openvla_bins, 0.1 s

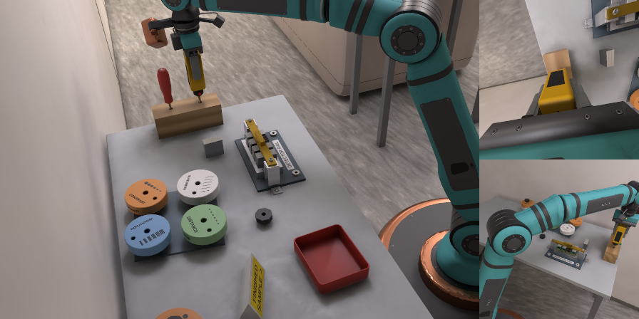R -122 -242 1352, 10 77 63, 27 59 -76, 42. Camera 1672, -9 -77 -63

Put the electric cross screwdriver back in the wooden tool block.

128 128 128 128 128 128 74
